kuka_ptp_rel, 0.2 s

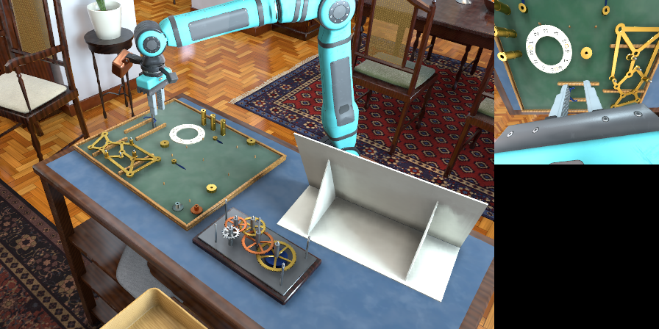R joints 39 7 93 0 79 44, 582 -425 118, 1 0 -100, 99 12 1, 27. Base. Camera 1415 454 820, -66 -43 -61, -56 83 3

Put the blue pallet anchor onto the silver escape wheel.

PTP_REL {A1 2.54, A2 0.77, A3 0.10, A4 0.43, A5 -0.83, A6 3.73}
